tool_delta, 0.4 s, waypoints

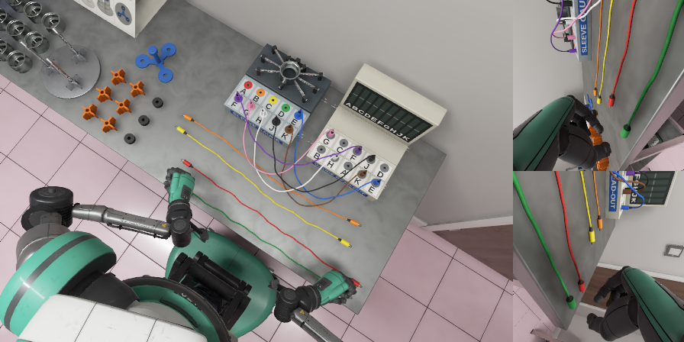R 250 998 -131, 66 61 -43, 55 0 84, 9, tips 15 29 124, 16 64 125, 7 43 75, -10 40 66, -22 39 59. L -259 999 198, -67 61 42, -53 0 -85, 8, tips 15 -30 124, 15 -64 125, 7 -43 74, -10 -40 66, -22 -39 59. Base. Camera 1877, 0 98 22, 100 0 0

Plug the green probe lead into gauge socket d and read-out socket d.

R538501531500501499501t500500500i500501500m500500500r500500500l500500500 L539500529500500500501t500500500i500500500m500500500r500500500l501500500 B500500500
